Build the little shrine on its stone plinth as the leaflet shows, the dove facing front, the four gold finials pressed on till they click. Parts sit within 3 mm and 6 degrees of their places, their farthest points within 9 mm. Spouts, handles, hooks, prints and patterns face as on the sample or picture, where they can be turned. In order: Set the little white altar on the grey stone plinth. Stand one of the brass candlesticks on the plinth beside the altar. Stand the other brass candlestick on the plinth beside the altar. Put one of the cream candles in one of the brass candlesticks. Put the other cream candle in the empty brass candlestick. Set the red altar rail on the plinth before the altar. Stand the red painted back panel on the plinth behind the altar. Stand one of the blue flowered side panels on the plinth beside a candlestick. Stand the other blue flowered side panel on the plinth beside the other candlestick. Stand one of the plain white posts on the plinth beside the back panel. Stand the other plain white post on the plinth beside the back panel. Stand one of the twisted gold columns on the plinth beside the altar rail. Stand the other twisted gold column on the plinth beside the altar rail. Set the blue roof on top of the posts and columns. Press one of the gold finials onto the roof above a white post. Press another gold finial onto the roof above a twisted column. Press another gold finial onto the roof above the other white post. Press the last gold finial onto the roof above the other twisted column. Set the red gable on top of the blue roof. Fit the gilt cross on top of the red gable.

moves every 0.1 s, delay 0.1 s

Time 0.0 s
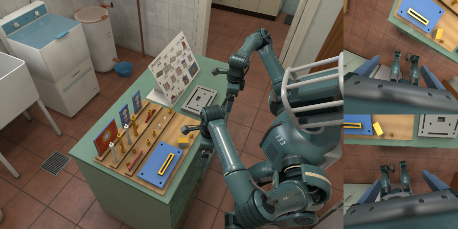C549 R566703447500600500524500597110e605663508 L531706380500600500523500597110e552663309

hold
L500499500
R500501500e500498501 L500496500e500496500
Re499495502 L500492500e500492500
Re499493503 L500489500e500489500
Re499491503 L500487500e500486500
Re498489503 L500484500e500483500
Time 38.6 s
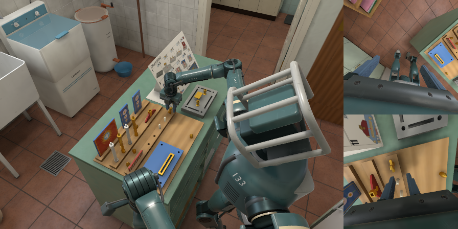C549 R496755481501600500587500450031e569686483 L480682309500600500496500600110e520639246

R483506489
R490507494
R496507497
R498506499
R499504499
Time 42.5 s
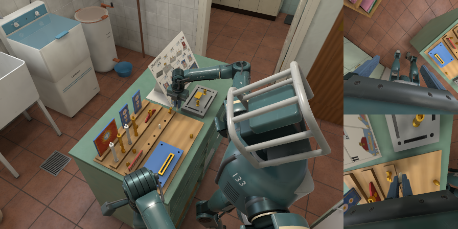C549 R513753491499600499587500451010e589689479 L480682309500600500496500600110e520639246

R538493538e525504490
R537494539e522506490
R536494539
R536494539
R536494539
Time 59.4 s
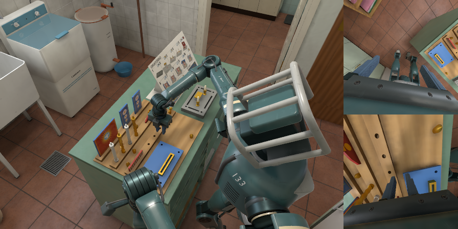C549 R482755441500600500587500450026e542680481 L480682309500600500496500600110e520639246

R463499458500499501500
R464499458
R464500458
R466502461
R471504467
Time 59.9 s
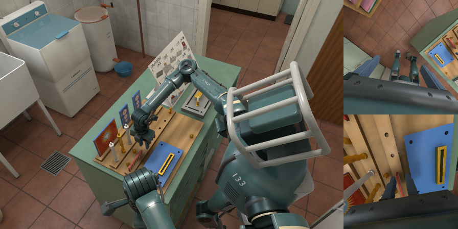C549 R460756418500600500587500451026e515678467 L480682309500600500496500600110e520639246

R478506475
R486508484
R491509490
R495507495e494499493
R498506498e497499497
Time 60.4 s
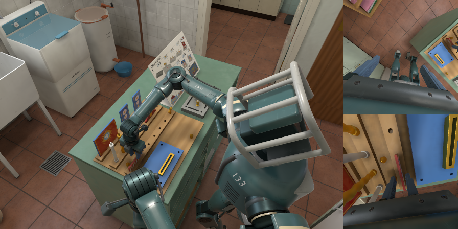C549 R454759411500600500587500451026e506679459 L480682309500600500496500600110e520639246

hold
R500502500
hold
hold
hold
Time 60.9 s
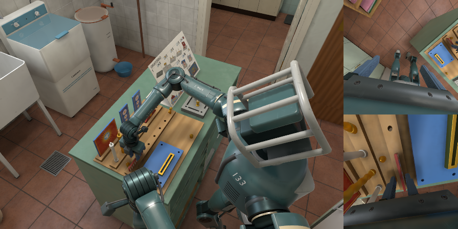C549 R454760411500600500587500451026e506679459 L480682309500600500496500600110e520639246

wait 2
R501505501
R501510502
R501514502
R501515500
R500514500
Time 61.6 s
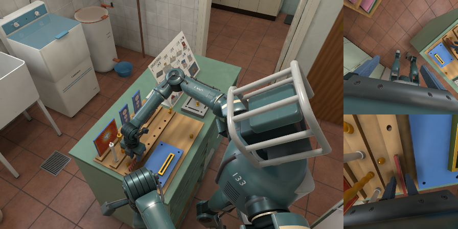C549 R455766412500600500587500451026e505682458 L480682309500600500496500600110e520638246

R500510500501500500500
R500506500
hold
hold
R500499500500500500474
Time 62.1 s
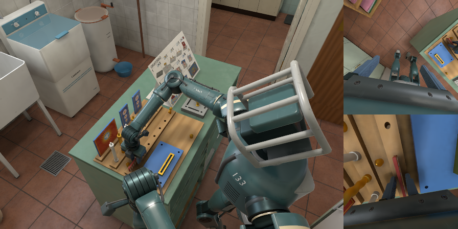C549 R454769412500600501587501451026e505683457 L480682309500600500496500600110e520638246

hold
hold
hold
hold
hold
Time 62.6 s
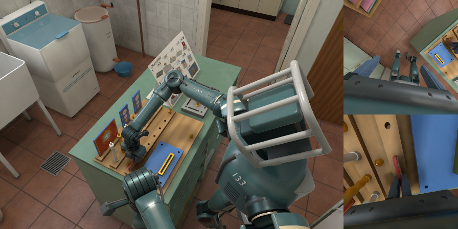C549 R454768412500600501587501451007e505683457 L480682309500600500496500600110e520638246

hold
R500495499
R500490499
R500486500
R501485501
R508485507
R517487515
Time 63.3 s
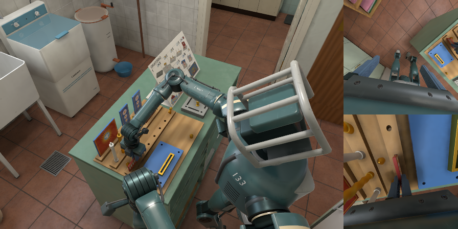C549 R456761413500600501587501451007e507680460 L480682309500600500496500600110e520638246

R528491525
R536494532
R541498536499500499500
R541500536
R540500536
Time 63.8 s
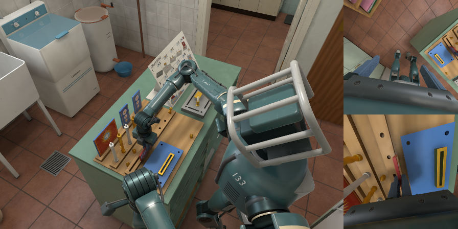C549 R472759427500600500587500451007e528679475 L480682309500600500496500600110e520639246

R541500536
R541500536
R541501536
R541501536e562510508
R541501536e564513503
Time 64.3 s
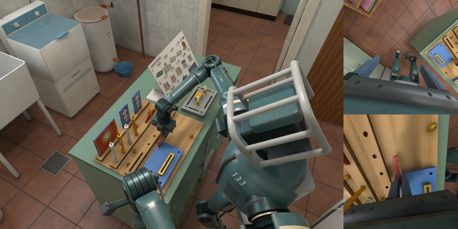C549 R495759446500600500587500451007e559683484 L480682309500600500496500600110e520639246

R540500536
R540500536
R540500537
R539500538e554506484
R537499539
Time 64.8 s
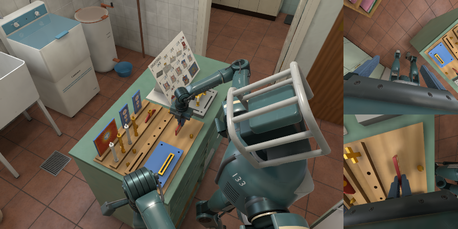C549 R517759464500600500587500451007e591687478 L480682309500600500496500600110e520639246

R537499540
R536499542
R534498543e530498483
R533498544e523501485
R532497544e519500487
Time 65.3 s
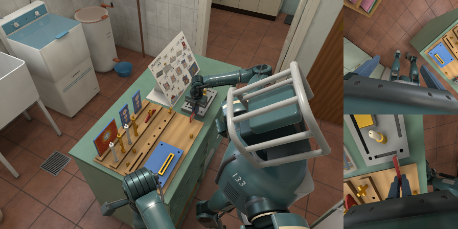C549 R537758486500600500587500451007e609687469 L480682309500600500496500600110e520639246

R531498544e513497491
R529499542e508499494
R525501537e505501496
R520503530e501501499
R515506522e500501500
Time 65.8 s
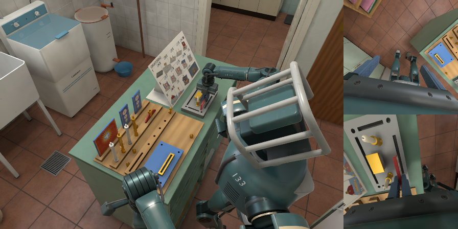C549 R552758507500600499587500451007e613687466 L480682309500600500496500600110e520639246

R511506515e500501500
R506506509e498504501
R503507506e498504501
R502506503
R501504501
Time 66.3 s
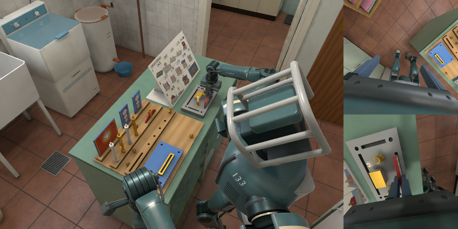C549 R557762513500600499587500451007e612688466 L480682309500600500496500600110e520639246

R500502500
R500502500
hold
hold
hold
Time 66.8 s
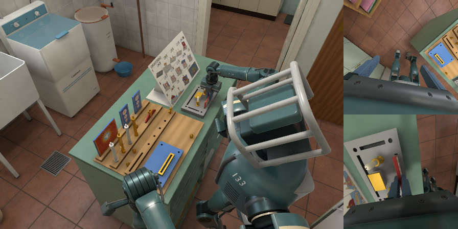C549 R557763513500600500587500451007e612688466 L480682309500600500496500600110e520639246

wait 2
R500501500
R500503501
R500505501
R500505501
R500505501
R501505500
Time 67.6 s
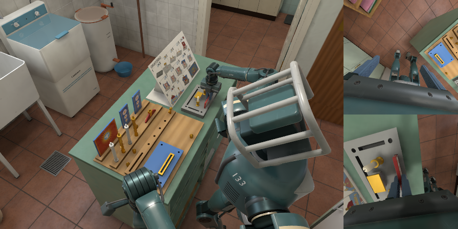C549 R557765513500600500587500451007e611689466 L480682309500600500496500600110e520639246

R500506500
R500506500
R500505500
R501505500
R500505500
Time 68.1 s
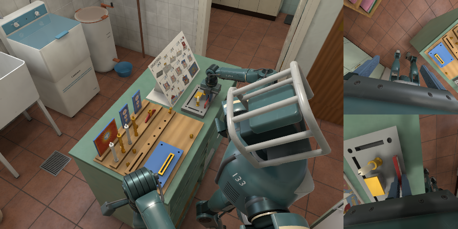C549 R557768513500600500587500451007e611689467 L480682309500600500496500600110e520639246

R500505500
R500504500
hold
hold
R500502500
R500501500500500500513
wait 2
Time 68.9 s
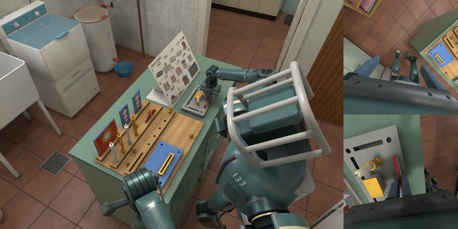C549 R557769513500600500587500451007e610690467 L480682309500600500496500600110e520639246

hold
hold
hold
hold
hold
R500498500
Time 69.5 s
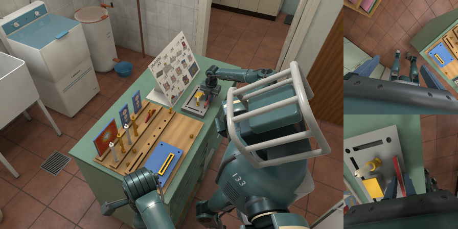C549 R557769513500600500587500451020e610690467 L480682309500600500496500600110e520639246

R500492500
R500484500e503498498
R499474499e505494497
R495466496e503490499
R483462489e499488502
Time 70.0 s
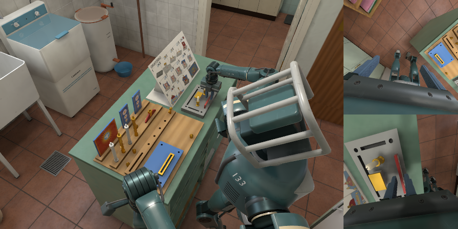C549 R556759513500600500587500451020e612687466 L480682309500600500496500600110e520639246

R471464482e493491506
R461471476e487494510
R456479473499501500503e480497514
R454485472e476496516
R453488471e471499517
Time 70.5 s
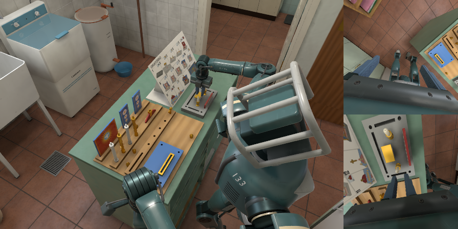C549 R536744501500600500587500450023e604683472 L480682309500600500496500600110e520639246

R453489471e468499517
R453489471e466500516
R454490471
R454489471
R453489471
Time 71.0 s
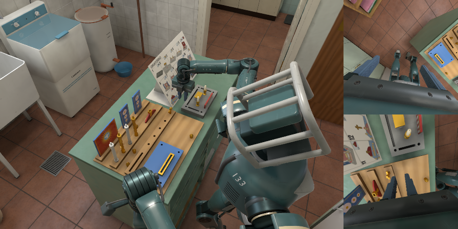C549 R508738485500600500587500450023e585682480 L480682309500600500496500600110e520639246

R453489471
R453489471
R454489471500500500503
R453489471
R453490472
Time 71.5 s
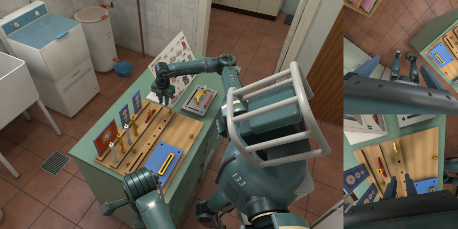C549 R486732471501600500587499450026e559681484 L480682309500600500496500600110e520639246

R453490472
R453491472e450495488
R452493473e450493484 Le501498499
R451494473
R451496474
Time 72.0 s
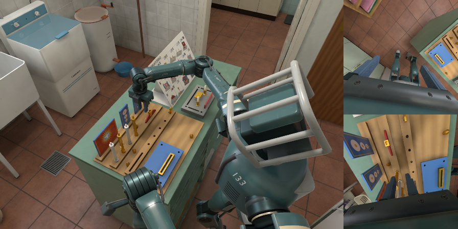C549 R457727456501600499587499450026e531678477 L480682309500600500496500600110e520638246

R451497474
R450499475
R450499476
R451501476501500501500
R454503478
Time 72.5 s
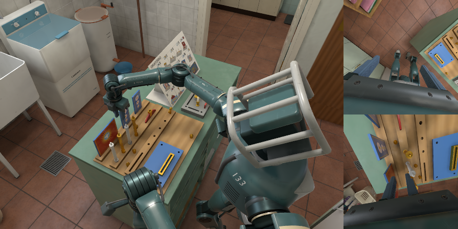C549 R433727444501600499587498450026e506678459 L480682309500600500496500600110e520638246

R461506482
R470508486
R480509492
R488509496
R494507498
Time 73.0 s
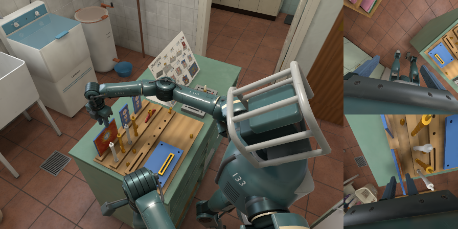C549 R419731438501600499587499450026e493679440 L480682309500600500496500600110e520638246

R497505499
R499504500
hold
R500501500
hold
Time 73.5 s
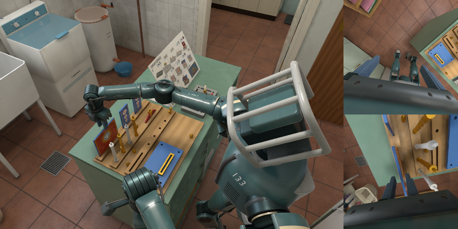C549 R418733437501600499587499450026e493680439 L480682309500600500496500600110e520638246

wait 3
R500504500500499501500
R500508500
R500512501500499500500
R500514500
R500516500
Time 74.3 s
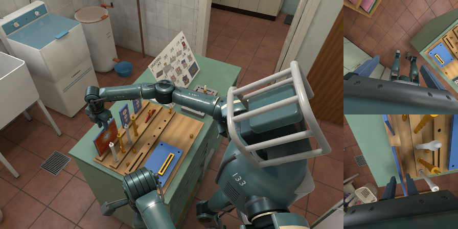C549 R418737438500600499587500451026e493682440 L480682309500600500496500600110e520638246

R500515500
R500513500
R500509500
R500505500
hold
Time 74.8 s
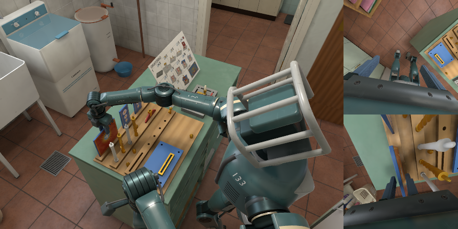C549 R418743438500600499587500451026e493685439 L480682309500600500496500600110e520638246

hold
R500500500500500500474
hold
hold
hold
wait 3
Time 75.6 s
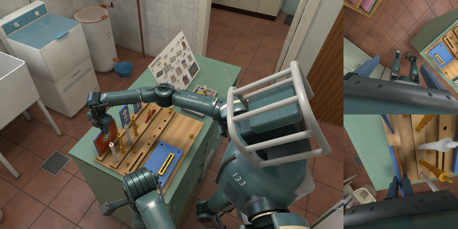C549 R418743438500600499587500451008e493685439 L480682309500600500496500600110e520638246

hold
R500497500
R500492500
R500488500
R500485500
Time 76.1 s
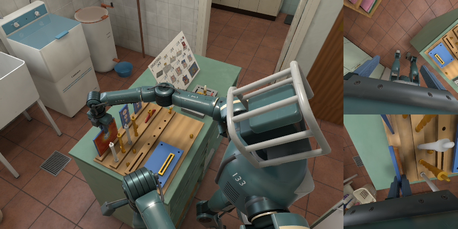C549 R418741437500600499587500451008e493684440 L480682309500600500496500600110e520638246

R504483501
R512480503
R522478510
R529474522e526486540
R532474532
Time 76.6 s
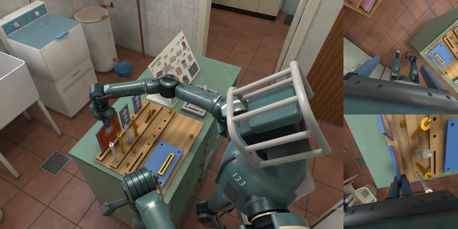C549 R426730442499600500588501452008e501678452 L480682309500600500496500600110e520639246

R532475537
R530476539
R530476540
R531478540501500499500
R532480540
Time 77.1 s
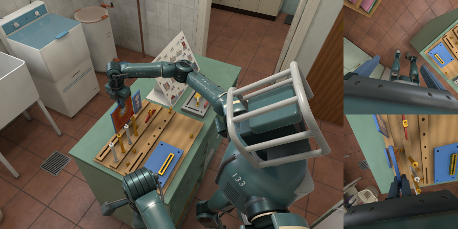C549 R445716464500600500588500452008e517674468 L480682309500600500496500600110e520639246

R534483539
R536487538
R539492537500501499500
R541497535
R543502533
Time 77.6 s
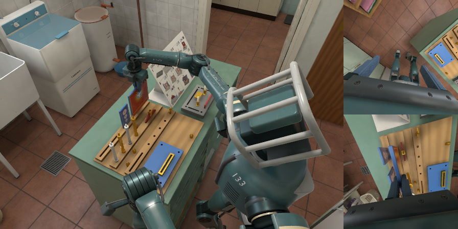C549 R464712481500600500587500451008e536675479 L480682309500600500496500600110e520639246

R544507531
R545510530501500499500
R544511529
R545511529
R545511529
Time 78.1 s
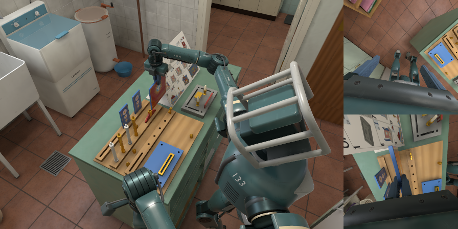C549 R488717497501600502587500451008e559680484 L480682309500600500496500600110e520639246

R545512529e539511500
R545512529501500500500e536511498
R545511529e534510497
R545511529e533508495
R544513529501500499500e530507494
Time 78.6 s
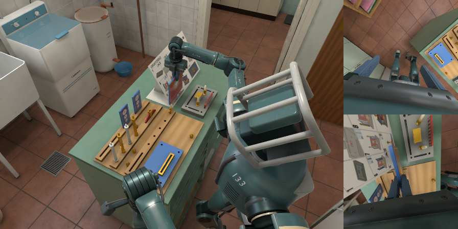C549 R512723512501600502587501451008e579686482 L480682309500600500496500600110e520639246

R543514529e528505493
R539515526e524505493
R532515520e518506494
R522514514e511505496
R514513510e508501497
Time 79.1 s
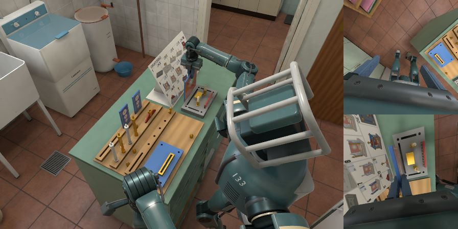C549 R531731523501600503587500451008e590689478 L480682309500600500496500600110e520639246

R509512506e506499498
R505509503e503501499
R502506501
R501505501
R501503500
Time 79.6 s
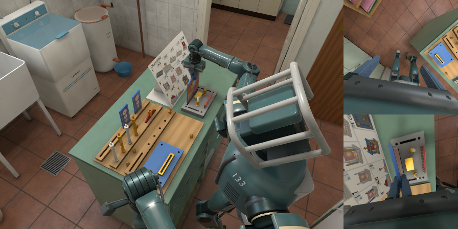C549 R534736525501600503587500451008e592689478 L480682309500600500496500600110e520639246

R500502500
hold
hold
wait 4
R500500499
R501502499
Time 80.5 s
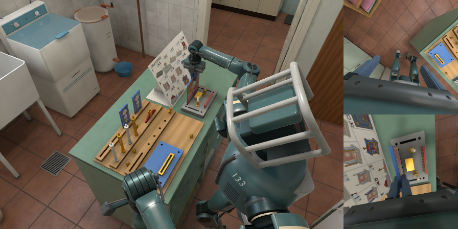C549 R534737525501600503587501451008e592689478 L480682309500600500496500600110e520639246

R501504499
R501505499
R500505498
R499504498
R500503499499500500500
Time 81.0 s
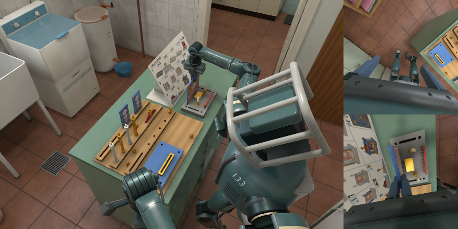C549 R534739524501600503587501451008e593689477 L480682309500600500496500600110e520639246

R500503500498500501500
R501504501498500501500
R501504501498500501500
R501504501
R500504501
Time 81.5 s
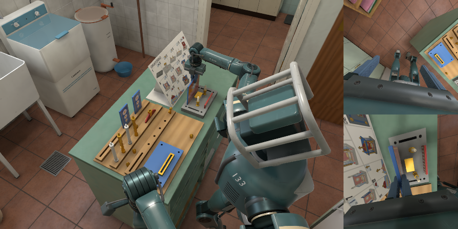C549 R534741525499600501587501451008e592690477 L480682309500600500496500600110e520639246

R500505500499500500500
R500505500
R500504500
R500504500
R500503500
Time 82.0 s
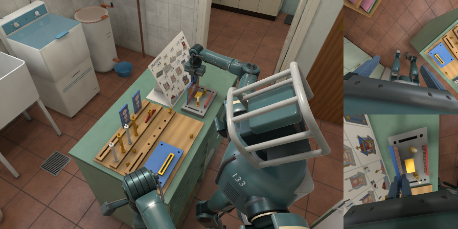C549 R534744525499600500587501451008e592690477 L480682309500600500496500600110e520639246

hold
hold
R500501500
R500500500500500500513
hold
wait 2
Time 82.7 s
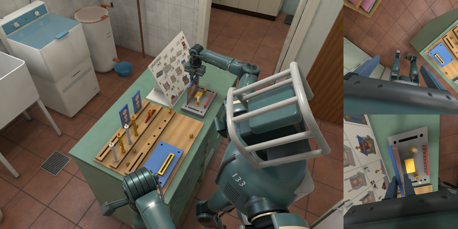C549 R534744525499600499587501451021e592690477 L480682309500600500496500600110e520639246

R500499500
R500492500e499503500
R500484500
R500476500
R499471499500502499500
